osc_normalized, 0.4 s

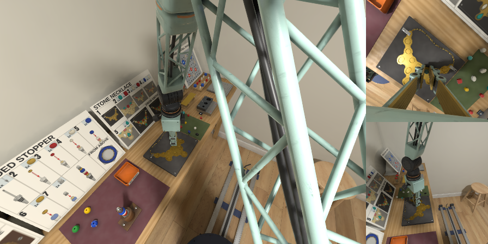R 407 532 45, 0 0 -100, 86 50 0, 14. Camera 46 250 730, 56 34 -75, 52 -85 0

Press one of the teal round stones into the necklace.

[0.001, -0.001, 0.028, 0.006, -0.002, -0.001, 1.00]
